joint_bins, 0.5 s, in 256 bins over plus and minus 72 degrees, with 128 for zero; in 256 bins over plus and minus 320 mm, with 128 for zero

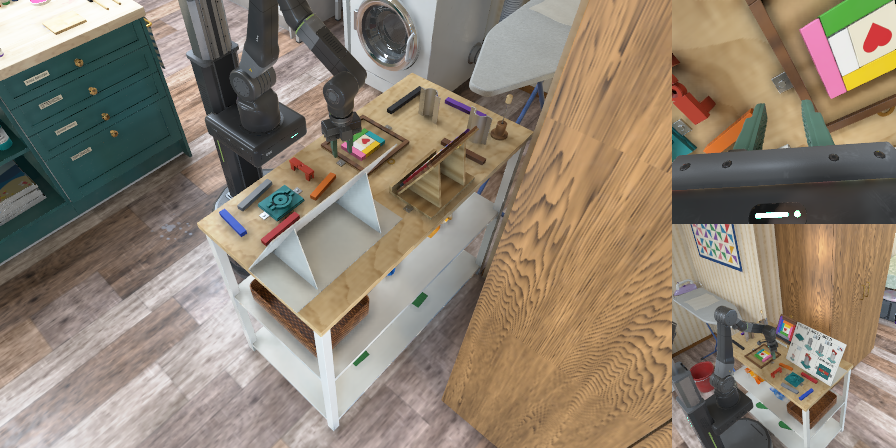R joints -7 27 98 0 55 -148, 483 -15 908, 0 0 -100, 43 90 0, 38. Torso joints 393. Base. Camera 1271 -834 1949, -45 44 -78, 73 68 -4

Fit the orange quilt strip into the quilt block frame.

148 132 120 128 132 160 87 128 128 128 128
